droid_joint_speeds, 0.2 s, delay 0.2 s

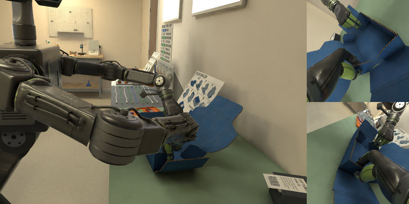R joints 75 40 -92 87 116 -47 -58, 486 -74 45, 2 14 -99, 3 99 14, 0, tips 13 39 123, 24 50 124, 5 52 126, -10 43 56, -22 41 51. L joints 75 42 -83 81 102 -54 -62, 564 151 71, 25 3 -97, -4 100 2, 0, tips 14 -39 124, 22 -52 125, 5 -50 124, -10 -42 56, -22 -41 51. Torso joints 454. Base. Camera 273 -841 473, 19 95 -26, 98 -18 4

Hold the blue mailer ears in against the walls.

[0.00, 0.00, 0.00, -0.01, 0.00, 0.00, 0.00, 1.00, 0.000, 0.000, 0.000, 0.000, 0.000, 0.000, 0.000, 0.000, 0.000, 0.000, 0.000, 0.000, 0.000, 0.000, 0.000, -0.08, 0.16, -0.07, 0.37, -0.32, 0.24, 0.28, 1.00, 0.000, 0.000, 0.000, 0.000, 0.000, 0.000, 0.000, 0.000, 0.000, 0.000, 0.000, 0.000, 0.000, 0.000, 0.000, 0.000, 0.000, 0.000, 0.00]
